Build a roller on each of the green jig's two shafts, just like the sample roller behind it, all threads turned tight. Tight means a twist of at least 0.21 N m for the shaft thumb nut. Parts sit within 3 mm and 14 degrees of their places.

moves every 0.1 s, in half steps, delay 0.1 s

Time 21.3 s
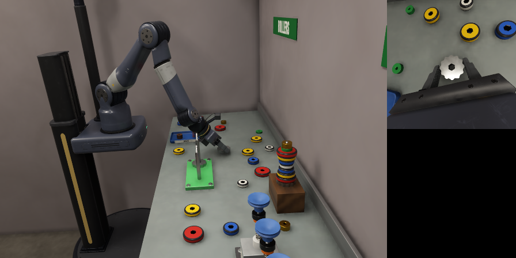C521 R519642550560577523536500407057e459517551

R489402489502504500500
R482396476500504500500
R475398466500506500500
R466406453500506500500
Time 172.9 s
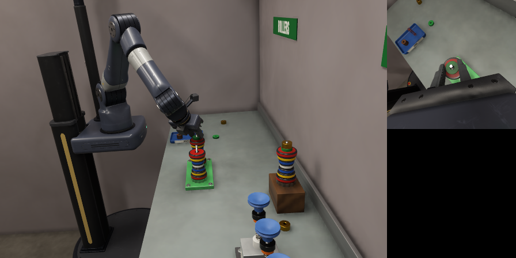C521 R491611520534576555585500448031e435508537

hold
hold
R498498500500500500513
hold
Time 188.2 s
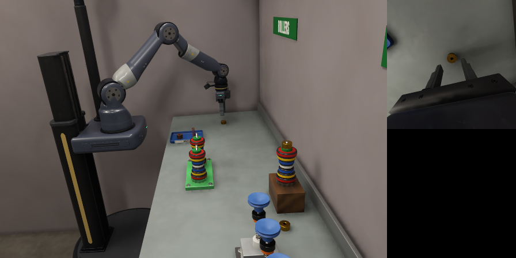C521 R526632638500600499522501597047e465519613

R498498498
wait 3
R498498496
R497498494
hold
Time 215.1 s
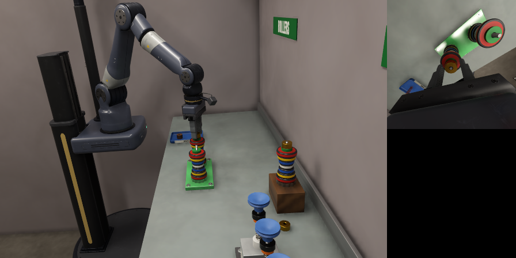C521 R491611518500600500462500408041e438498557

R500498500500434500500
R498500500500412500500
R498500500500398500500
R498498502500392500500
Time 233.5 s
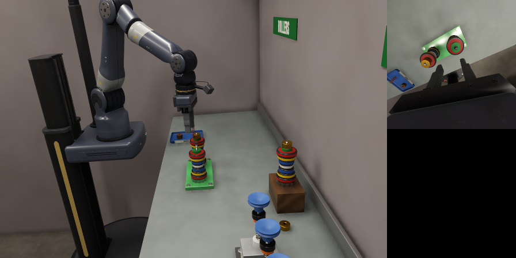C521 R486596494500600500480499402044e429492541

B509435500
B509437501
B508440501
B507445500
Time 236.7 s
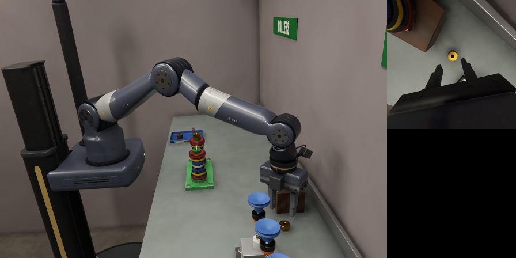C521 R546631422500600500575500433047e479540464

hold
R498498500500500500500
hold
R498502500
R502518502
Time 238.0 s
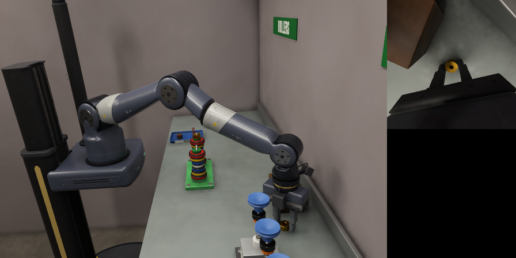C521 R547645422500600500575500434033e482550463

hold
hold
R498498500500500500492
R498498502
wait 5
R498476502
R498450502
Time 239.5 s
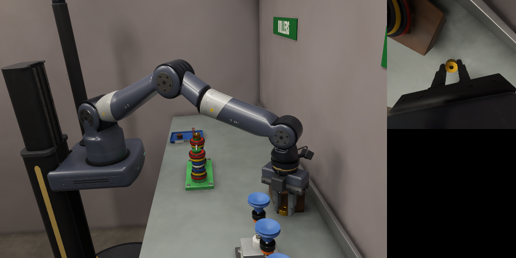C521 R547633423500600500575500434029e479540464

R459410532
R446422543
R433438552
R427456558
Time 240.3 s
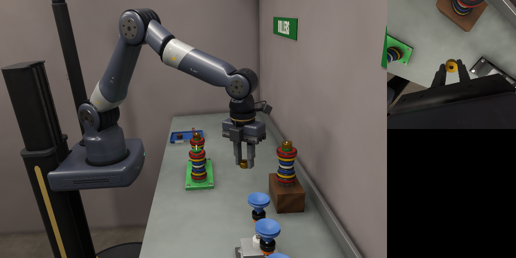C521 R522604443500600500575500434029e457504480

R419496571
R424496569
R425496574
R429496578
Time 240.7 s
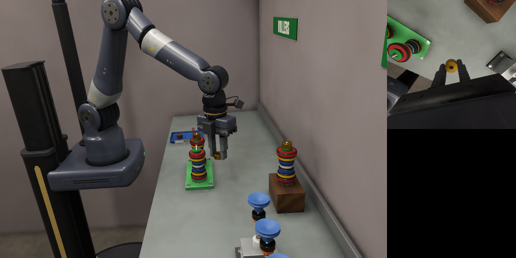C521 R505604458500600500575499434029e444494489

R437496581
R445496581
R453496576
R464496563
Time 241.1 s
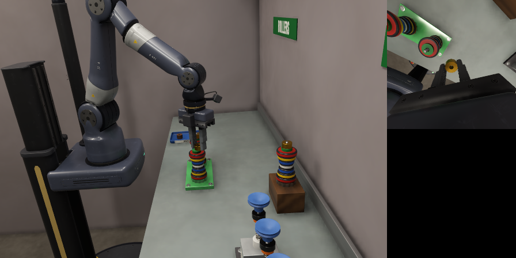C521 R492603474500600500575500433029e431488499

R478502542
R488506523
R495508508
R498506502
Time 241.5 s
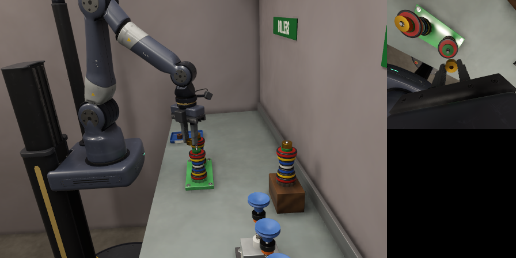C521 R485603486500600500575500434029e426486503

hold
R500500500
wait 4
R500500498
hold
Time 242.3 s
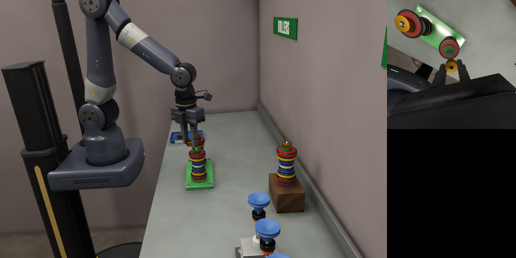C521 R485604487500600500575500434029e426487503

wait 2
R502500500
R504500504
R505498507
R507498509
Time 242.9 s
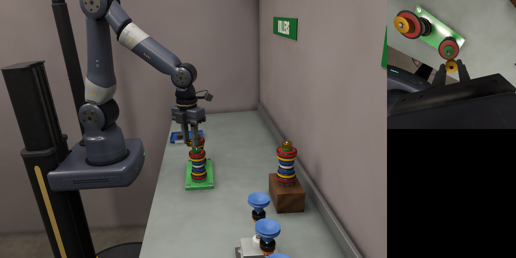C521 R486605487500600500575500433029e427487502

R507500509
R507500509
R507500507
R507500507
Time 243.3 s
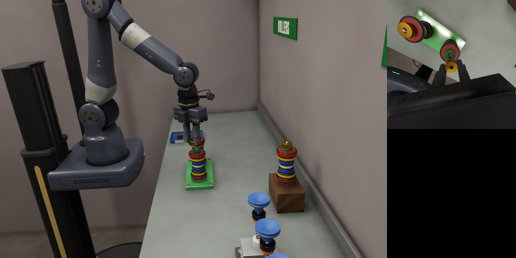C521 R488605489500600500575500433029e428487503

R507498509
R507498509
R507500507
R504504504
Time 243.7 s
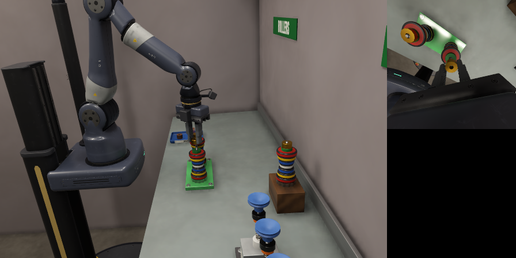C521 R490605491500600500575500434029e429487503

R500508502
R498510500
R500510500
R500510500500498500500
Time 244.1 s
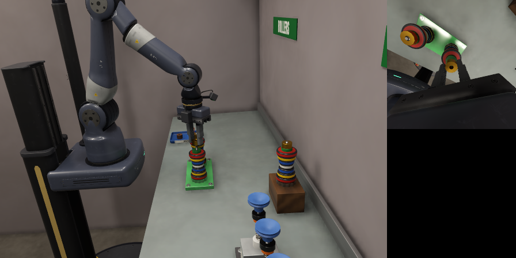C521 R490606491500600500575500434029e431488503

R498510500
R500510498
R500510498
R500510500
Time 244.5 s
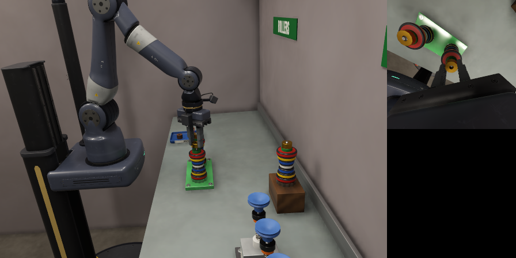C521 R490608491500600500575500434029e433488503

R500508500
hold
hold
R500500500
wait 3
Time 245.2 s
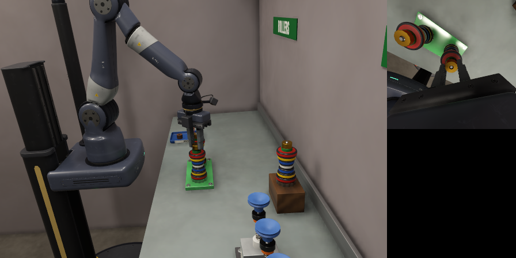C521 R490610491500600500575500434029e434489502

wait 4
R500500500500500500511
hold
hold
hold
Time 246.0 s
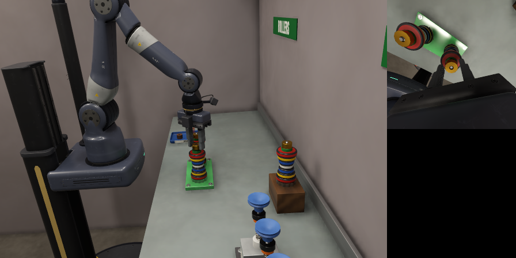C521 R490610491500600500575500434040e434489502

R498500500500494500500
R500500500500466500500
R500502500500436500500
R500502500500412500500
R498500498500398500500
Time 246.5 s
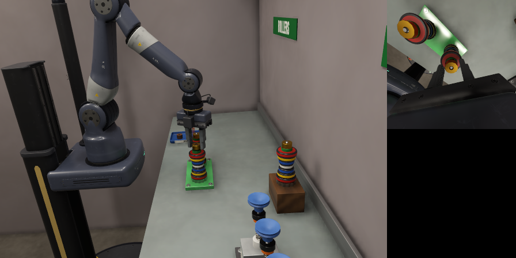C521 R490610491500600500590500455040e434489502

R498498498500390500500
R500498500500392500500
R500498500500390500500
R498500500500388500500
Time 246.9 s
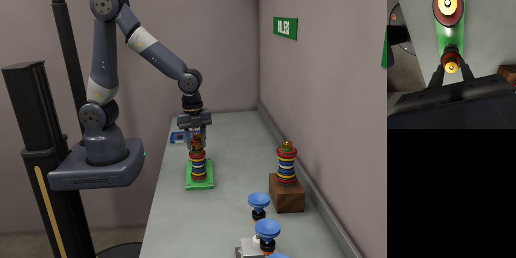C521 R490610491500600500595500532040e434489502

R498500500500390500500
R500498500500392500500
R500498498498390500500
R498498498498390500500
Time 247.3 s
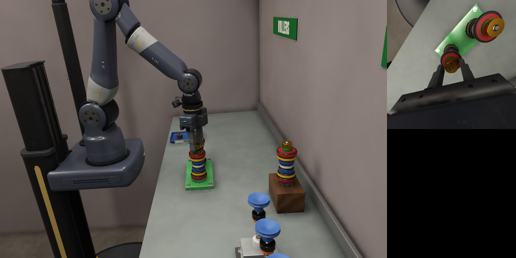C521 R490610491500600500540500592040e434489502

R498500500500390502500
R500500500500390502500
R500500500500392500500
R498498500500390500500
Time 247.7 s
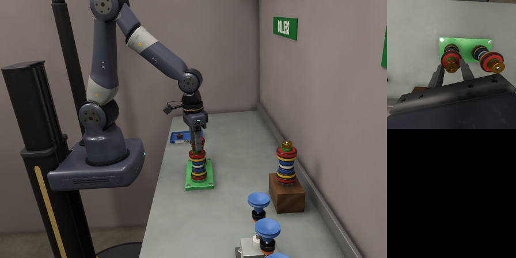C521 R490610491500600500459500591040e434489502

R498498498500390500500
R500498498498390500500
R500500500498392500500
R498500500500390500500
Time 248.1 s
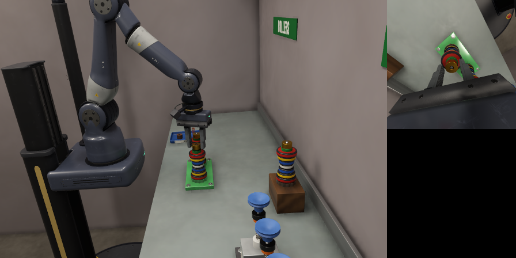C521 R490610491500600500405500531040e434489502

R498500500500392500500
R500498500500392500500
R500498500500398500500
R498498498500404500500
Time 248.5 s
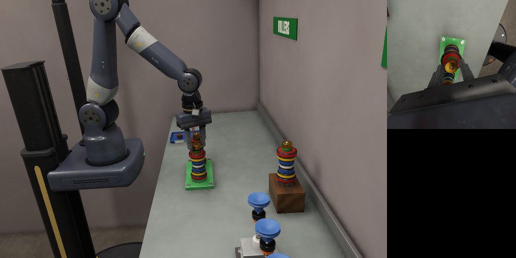C521 R490610491500600500413500452040e434489502

R498500498500424500500
R500500500500446500500
R500498500500472500500
hold
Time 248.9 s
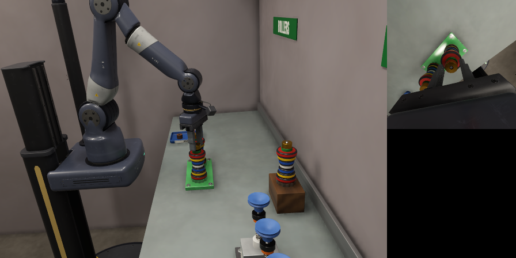C521 R490610491500600500451500413040e434489502

hold
R498500500500500500478
hold
hold
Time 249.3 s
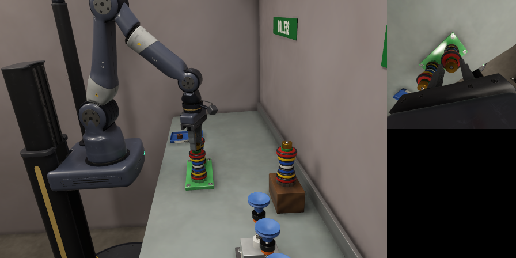C521 R490610491500600500458500409037e434489502

hold
hold
hold
R500500498500532500500
R500500498500566500500
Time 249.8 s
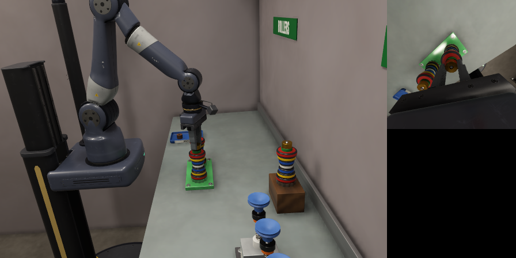C521 R490610491500600500458500409029e434489502

R500500498500588500500
R500500498500602500500
R500500498500606500500
R500500498500608500500
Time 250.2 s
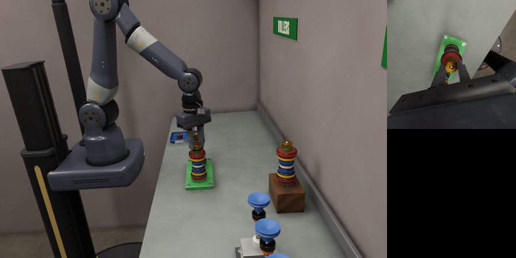C521 R490610491500600500413500451029e434489502

R500500498500610498500
R500500498500608498500
R500500498500612500500
R500500498500610500500
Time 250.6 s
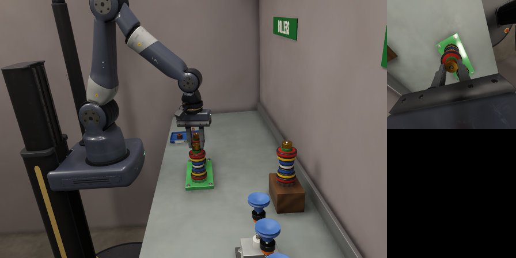C521 R490610491500600500405500531029e434489502

R500500498500608498500
R498500498500608498500
R498500498500610498500
R498500498500612500500
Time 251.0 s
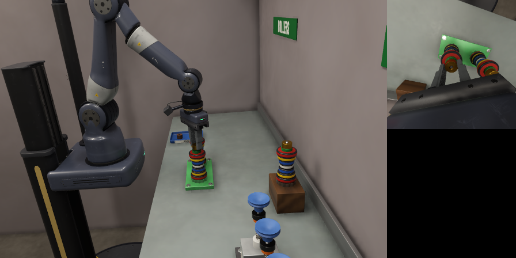C521 R490610491500600500458500591029e434489502

R498500498500610500500
R498500500500610500500
R498500500500610500500
R500500500500610498500
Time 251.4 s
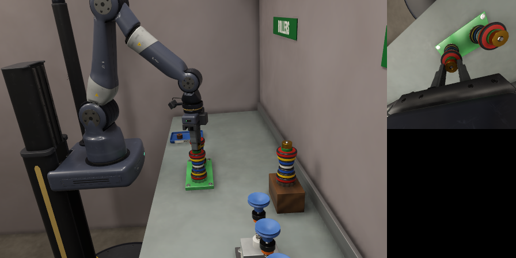C521 R490610491500600500539500592029e434489503

R500500500500608498500
R500500500502608498500
R500500500502608498500
R500500500500610498500
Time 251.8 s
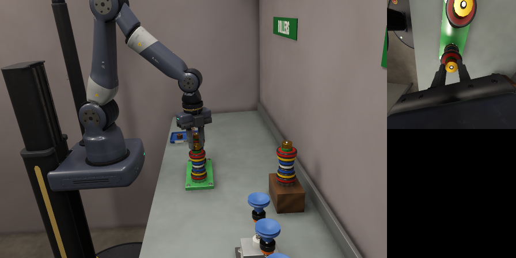C521 R490610491500600500594500533029e434489502

R500500500500610498500
R500500500500610498500
R500500500500610498500
R500500500500608498500
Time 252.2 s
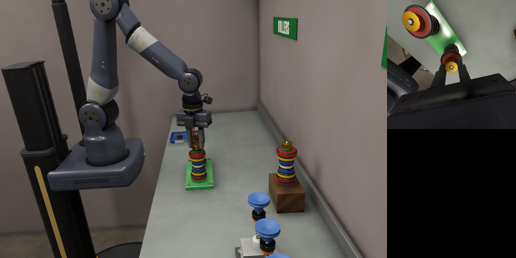C521 R490610491499600500593500462029e434489502

R500500500500604498500
R500500500500592498500
R500500498500576498500
R500500498500558498500
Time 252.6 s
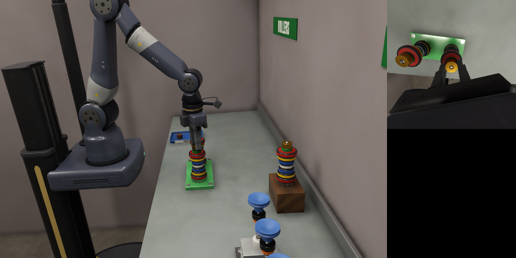C521 R490610491500600500531500405029e434489502

R500500500500532500500
R500500500500510500500
hold
hold
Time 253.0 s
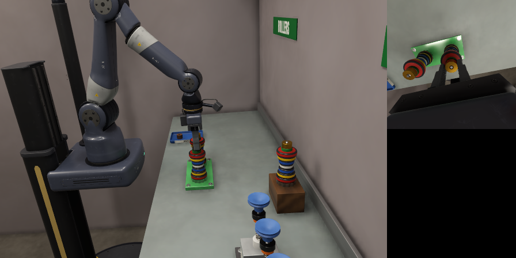C521 R490610491500600500504500400029e434489502

R500500498500500500511
hold
hold
hold
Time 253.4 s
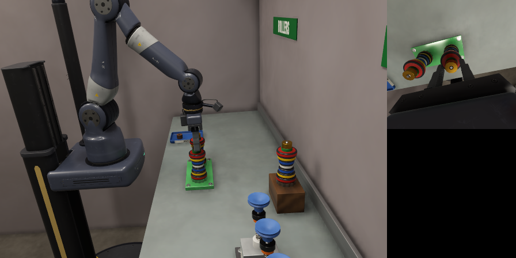C521 R490610491500600500504500400040e434489502

R498498500500484500500
R498498500500454500500
R498500500500426500500
R500500500500406500500
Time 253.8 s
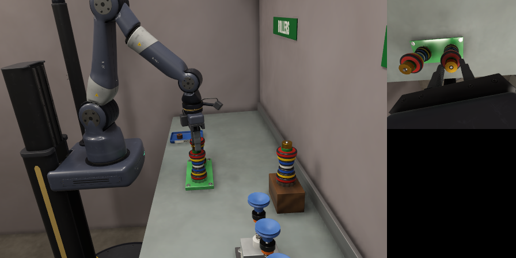C521 R490610491500600500520500402040e434489502

R500500500500394500500
R500500500500392500500
R498500500500388500500
R498500500500390500500
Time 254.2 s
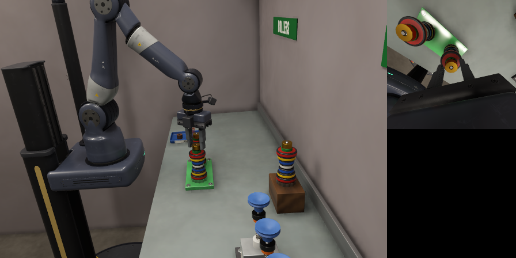C521 R490610491500600500588500452040e434489502

R498498500500390500500
R500498498500392500500
R500500498500392500500
R500500500500390500500
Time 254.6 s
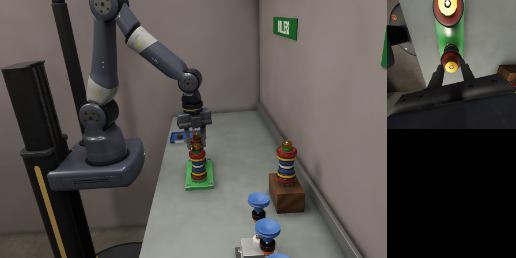C521 R490610491500600500594500533040e434489502

R498500500498392500500
R498500500498390500500
R500498500500392500500
R500498500500390502500
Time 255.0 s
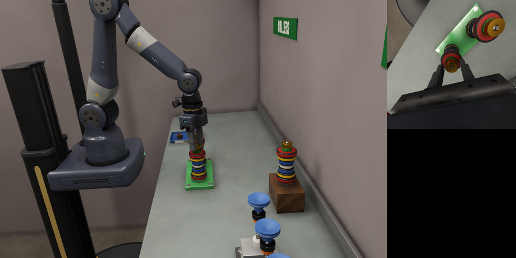C521 R490610491500600500540500592040e434489503

R498500498500390500500
R498500500500392500500
R500500500498392500500
R500500500498390500500
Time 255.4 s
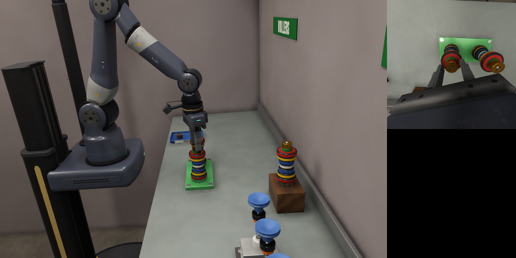C521 R490610491500600500459500591040e434489502

R498500498500392500500
R498498498500392502500
R500498500500392502500
R500500500500390500500
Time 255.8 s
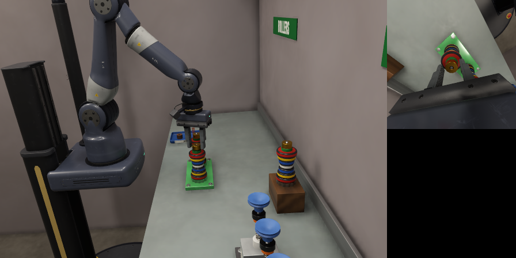C521 R490610491500600500405500532040e434489502

R498500500500390500500
R498500500500390500500
R500498500500394500500
R500498498500404500500
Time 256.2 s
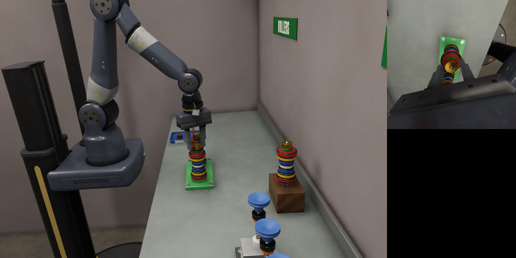C521 R490610491500600500413500452040e434489502

R500500500500416500500
R498500500500434500500
R498500500500456498500
R500500498500480498500
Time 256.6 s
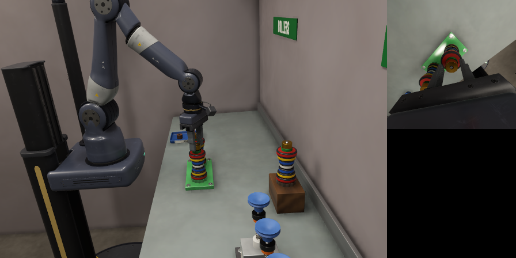C521 R490610491499600500450500414040e434489502

hold
hold
R498498500500500500477
hold
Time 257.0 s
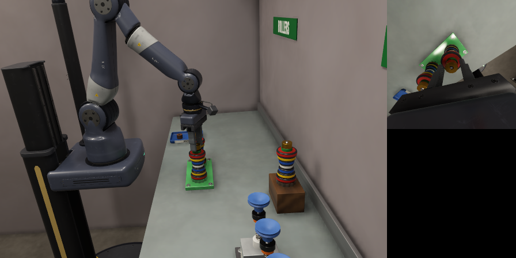C521 R490610491500600500458500409040e434489502

hold
hold
hold
hold
R498500500500518500500
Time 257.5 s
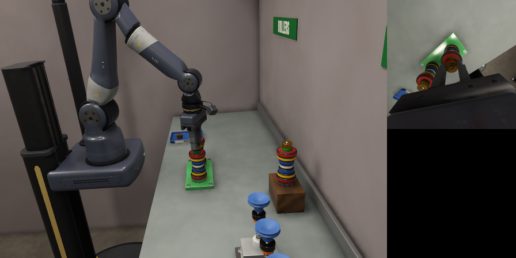C521 R490610491500600500458500409029e434489502

R498500500500548500500
R498500500500574500500
R498500500500596500500
R498500500500604500500
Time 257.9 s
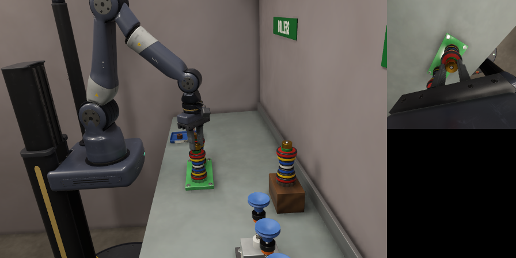C521 R490610491500600500424500435029e434489502

R498500500500608500500
R500500500502610500500
R500500500502608500500
R500500500500610498500
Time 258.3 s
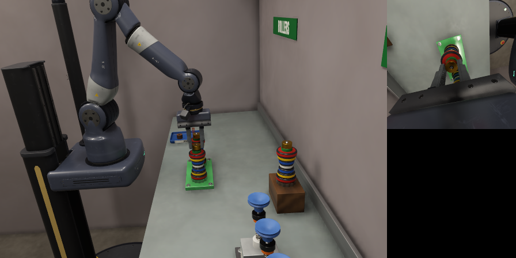C521 R490610491500600500401500511029e434489502

R500500500500610498500
R500500500500612500500
R500500500500610498500
R500500500500608498500
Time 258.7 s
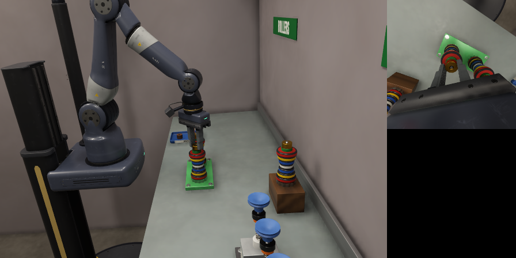C521 R490610491500600500441500581029e434489502

R500500500502608498500
R500500500500610498500
R500500498500610500500
R500500498502610500500
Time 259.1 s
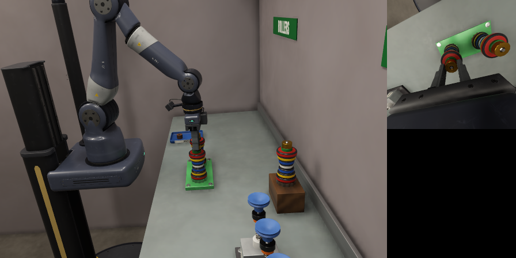C521 R490610491500600500520500598029e434489503

R500500498500610498500
R500500498500610498500
R500500498500608498500
R500500498502608498500
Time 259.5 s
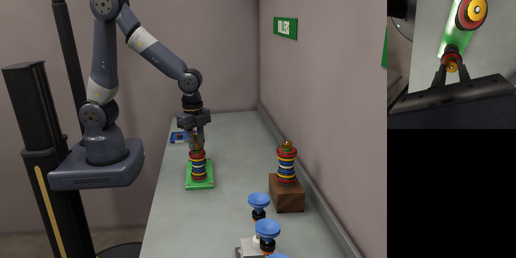C521 R490610491500600500586501552029e434489503

R500500498502610498500
R500500498500612498500
R500500498500610498500
R500500498500610498500
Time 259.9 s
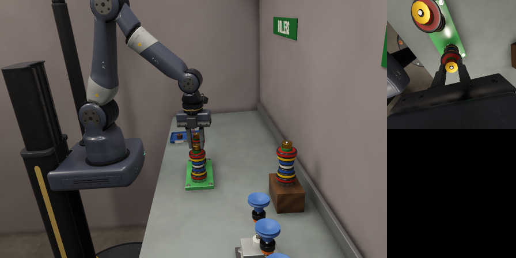C521 R490610491500600500596500471029e434489502

R500500498500608500500
R500500498500604500500
R498500498500598498500
R498500498500584498500
